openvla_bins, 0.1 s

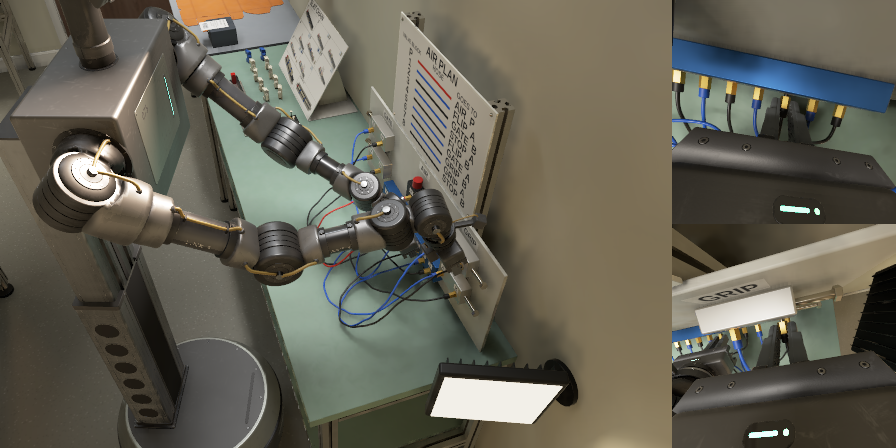R 263 94 1251, 38 55 74, 32 67 -67, 12. L 199 69 1492, 34 46 82, 32 76 -56, 12. Base. Camera 1177, 0 -70 -71

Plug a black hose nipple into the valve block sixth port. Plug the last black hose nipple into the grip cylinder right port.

128 128 128 128 128 128 0 128 128 128 128 128 128 1 128 128 128
